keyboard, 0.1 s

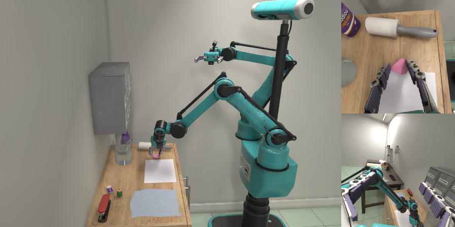R 204 219 1517, -32 7 -95, -95 2 32, 116. L -92 782 1486, -15 87 47, 95 0 30, 46. Camera 1620, 0 33 94, 100 0 0

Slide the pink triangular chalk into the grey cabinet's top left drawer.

L> a2 r20 s5 i1 q2 j2 x8
